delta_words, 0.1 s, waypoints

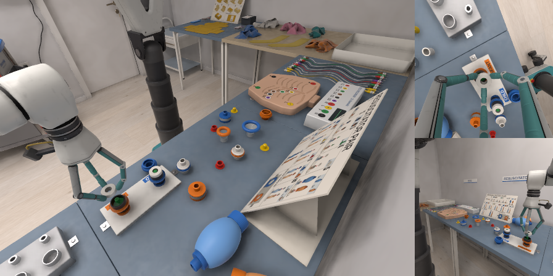R -291 436 297, 0 100 0, 19 0 98, 33, tips 0 -23 199, 19 11 199, -20 12 199. Base. Camera 540, -4 67 74, 100 6 0

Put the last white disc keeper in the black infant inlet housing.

R right 12 down 13 near 8 tipaway 0 close 15t500511497i485491495m515492495 B500500500
